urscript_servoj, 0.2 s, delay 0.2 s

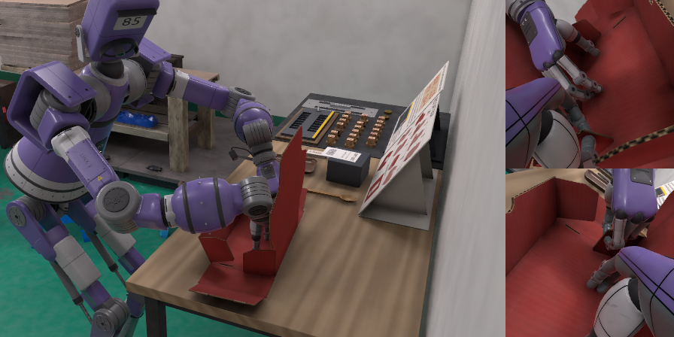R joints 88 26 -48 68 86 -82 -61, 582 -97 19, 1 0 -100, 1 100 0, 75, tips 15 4 125, 21 92 126, 4 95 125, -12 92 122. L joints 95 36 -74 102 54 -56 -3, 569 38 34, 29 14 -95, -44 90 -1, 0, tips 18 -42 107, 18 -56 108, 6 -46 60, -10 -43 56. Torso joints 375. Base. Camera 940 -1153 764, -31 85 -43, 93 36 4
servoj([1.5339, 0.4610, -0.8342, 1.1871, 1.4925, -1.4323, -1.0709]) # right
rq_move(57) # right
set_thumb([0.015, 0.004, 0.125]) # right
set_index([0.021, 0.092, 0.126]) # right
set_middle([0.004, 0.095, 0.125]) # right
set_ring([-0.012, 0.092, 0.122]) # right
servoj([1.6601, 0.6318, -1.2935, 1.7815, 0.9338, -0.9834, -0.0587]) # left
rq_move(255) # left
set_thumb([0.018, -0.042, 0.107]) # left
set_index([0.018, -0.056, 0.108]) # left
set_middle([0.006, -0.046, 0.060]) # left
set_ring([-0.010, -0.043, 0.056]) # left
set_torso([0.375])
set_base([0.000, 0.000, 0.0000])

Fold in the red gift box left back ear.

servoj([1.5519, 0.5536, -0.7803, 1.3939, 1.4708, -1.4471, -0.7809]) # right
rq_move(97) # right
set_thumb([0.015, 0.011, 0.124]) # right
set_index([0.021, 0.088, 0.126]) # right
set_middle([0.004, 0.085, 0.125]) # right
set_ring([-0.012, 0.089, 0.122]) # right
servoj([1.6487, 0.6297, -1.2993, 1.7548, 0.9474, -0.9708, -0.0726]) # left
rq_move(254) # left
set_thumb([0.021, -0.059, 0.095]) # left
set_index([0.022, -0.042, 0.098]) # left
set_middle([0.006, -0.044, 0.063]) # left
set_base([0.000, 0.000, 0.0002])
